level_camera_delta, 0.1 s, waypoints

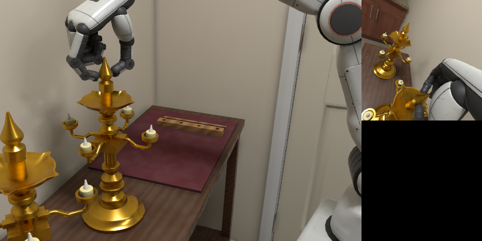R -157 263 777, -1 100 0, -78 -1 -62, 16, tips 24 37 155, 25 87 157, 9 62 105, -14 57 94, -30 56 84. Base. Camera 1345, 1 42 91, 100 -2 0

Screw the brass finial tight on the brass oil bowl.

R500500500500500500484t501509497i501495497m500500498r500500498l500500500 B500500500
